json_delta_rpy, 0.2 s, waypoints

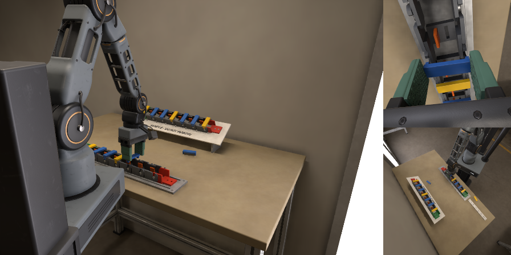R 344 -72 73, -6 2 -100, -93 36 7, 55. Base. Camera -518 -398 489, 94 13 -33, 15 -99 3

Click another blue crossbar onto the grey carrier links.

{"arm": {"position": {"x": 1.8, "y": -0.5, "z": -2.0}, "grip": 0.48}, "base": {"forward": -0.1, "left": 0.0, "turn_left": 0.0}}
